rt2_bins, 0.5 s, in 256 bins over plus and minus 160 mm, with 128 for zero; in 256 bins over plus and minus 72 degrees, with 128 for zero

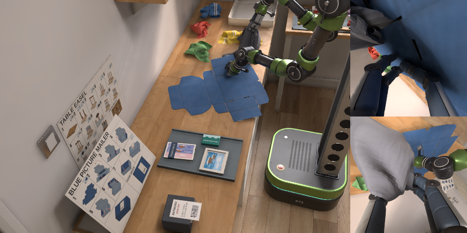R 447 -192 248, 31 53 -79, -51 79 33, 0, tips 0 -15 148, 12 0 146, -12 -1 147. L 556 -87 18, 50 -60 -62, 9 75 -65, 0, tips 0 -9 139, 12 -33 153, -12 -10 149. Base. Camera 185 1494 1221, 31 -65 -70, -93 -35 -10

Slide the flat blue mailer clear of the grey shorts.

0 140 135 94 127 131 128 255 128 128 128 128 128 128 128 128 128 128 123 135 128 128 130 255 128 128 128 128 128 128 128 128 128 128 128 128
